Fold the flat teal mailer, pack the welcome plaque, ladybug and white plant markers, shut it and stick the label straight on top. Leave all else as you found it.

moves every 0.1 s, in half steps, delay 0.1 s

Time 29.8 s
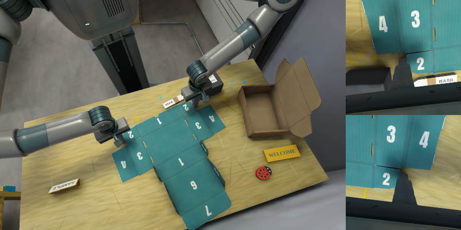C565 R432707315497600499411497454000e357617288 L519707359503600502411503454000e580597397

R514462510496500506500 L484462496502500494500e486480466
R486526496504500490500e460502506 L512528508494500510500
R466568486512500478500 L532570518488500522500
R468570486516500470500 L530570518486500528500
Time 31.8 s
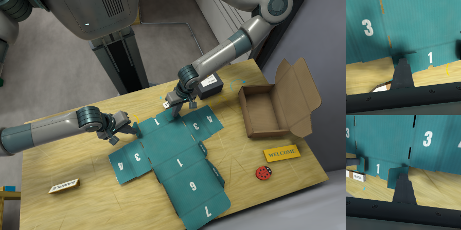C565 R449697323530594516416534457000e349617290 L492706345476597489414474456000e575605391

R548556528488500524500 L500510502504500490500
R528550516488500520500
R512532508492500514500
hold
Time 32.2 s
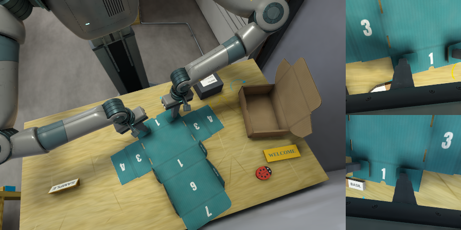C565 R459705328519598510413521455000e369623289 L492706345484598492412482455000e572605384

hold
hold
hold
R498492500502516498500 L502488504498500500500
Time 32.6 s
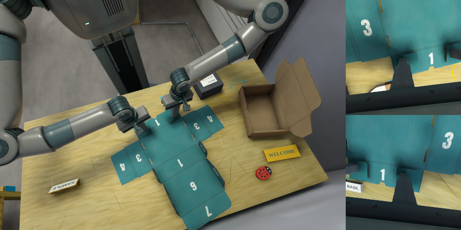C565 R459706328515599508412517455000e373623289 L492706345485599492412483455000e572605384

R494472498502530496500 L506466506496500498500
R490450496502542496500 L508444508494498496500
R486432496500546496500 L510428508492498494500
R484426498500548496500e476478492 L508424508492498492500e516454504
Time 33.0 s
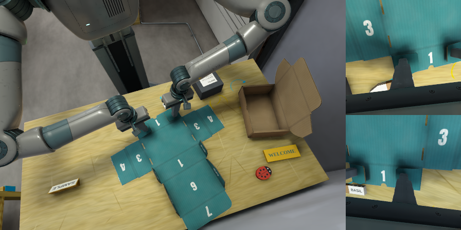C565 R459703328517598507408518466000e371624289 L493703345486598490412483455000e573603385

R482428496502548496500 L508426506492498492500e514454502
R482432492502548496500 L508428498490500492500e510454498
R480436488502548496500 L510436488490500492500e506460496
R474444482502548498500 L510450468490498492500e500468488
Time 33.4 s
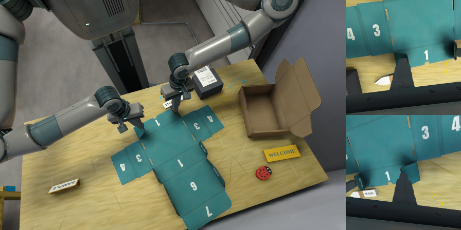C565 R456692327520598502403520491000e367621288 L494691346490598485412484455000e575597386

R470450478502548498500 L508468452490498492500e492476478
R462460470502548498500 L506486440490498492500
R456466466502548498500 L504498432492498492500
R452472462502548496500 L504504430492498494500
